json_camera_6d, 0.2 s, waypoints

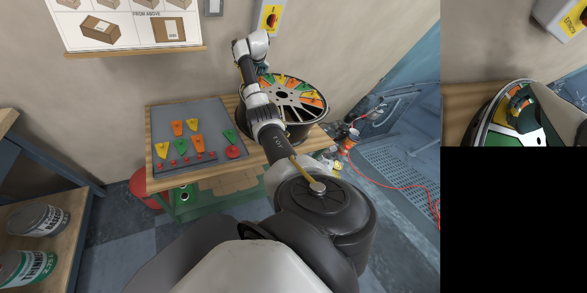R 169 -344 761, -5 60 80, 49 -68 55, 9, tips 15 34 124, 24 58 125, 6 58 125, -9 41 57, -20 38 54. Base. Head -40 49. Camera 1371, 5 -60 -80
{"arm": {"position": [0.169, -0.344, 0.761], "rotation": [-0.872, -0.417, 0.256, 0.487, -0.680, 0.548], "gripper": 0.009, "thumb": [0.015, 0.034, 0.124], "index": [0.024, 0.058, 0.125], "middle": [0.006, 0.058, 0.125], "ring": [-0.009, 0.041, 0.057], "little": [-0.020, 0.038, 0.054]}, "base": [0.000, 0.000, 0.000], "head": [-0.690, 0.851]}

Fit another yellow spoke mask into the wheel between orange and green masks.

{"arm": {"position": [0.169, -0.342, 0.764], "rotation": [-0.872, -0.418, 0.256, 0.487, -0.680, 0.548], "gripper": 0.000, "thumb": [0.015, 0.044, 0.121], "index": [0.023, 0.053, 0.124], "middle": [0.006, 0.053, 0.123], "ring": [-0.009, 0.041, 0.057], "little": [-0.020, 0.039, 0.053]}, "base": [0.000, 0.000, 0.000], "head": [-0.689, 0.851]}
